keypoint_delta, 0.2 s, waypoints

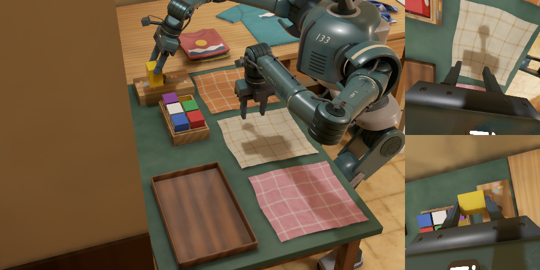R -186 898 1468, -44 89 -13, -30 -1 95, 54. L 124 933 1241, -3 100 8, 96 1 29, 49. Base. Camera 1062, -2 63 77, 100 3 0

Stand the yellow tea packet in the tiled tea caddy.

R540500491499500502501500494 L500500501504500501496500498 B499500500
